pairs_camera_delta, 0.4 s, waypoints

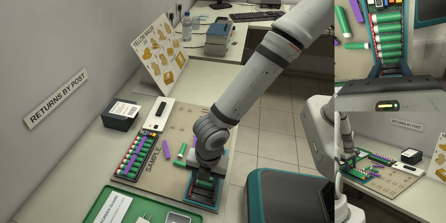R 116 216 672, 5 74 67, 94 19 -28, 50. Base. Camera 1408, -5 -75 -66

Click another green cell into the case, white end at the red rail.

position x=-2 y=-14 z=-6 rotation rx=-0.5 ry=-2.5 rz=-2.3
